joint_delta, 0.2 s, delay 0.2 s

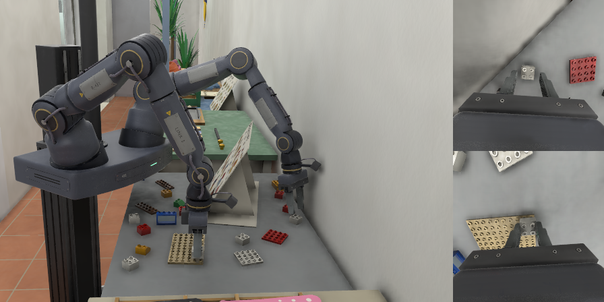R joints -11 63 -8 96 -30 27 4, 476 -121 41, 0 -1 -100, 51 -86 1, 30. L joints 12 63 0 74 -29 30 -2, 613 266 53, 22 -5 -98, -21 -98 0, 46. Torso joints 589. Base. Camera 1013 -968 619, -46 84 -29, 87 49 4

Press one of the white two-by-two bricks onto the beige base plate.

R500516495494500490506470 L502505500496500498499500 B500500500
